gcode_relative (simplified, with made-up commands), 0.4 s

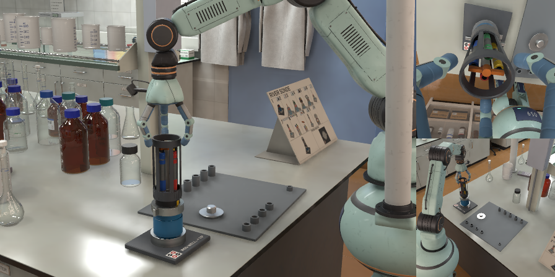R 464 303 1091, -1 -2 -100, -34 -94 2, 80, tips 0 -48 146, 42 24 147, -41 24 146. Base. Camera -303 1311 1446, 52 -81 -27, -84 -54 1

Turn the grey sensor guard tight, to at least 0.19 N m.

G91 G1 X0.0 Y0.0 Z0.0 A0.4 B0.6 C45.7 S80.5
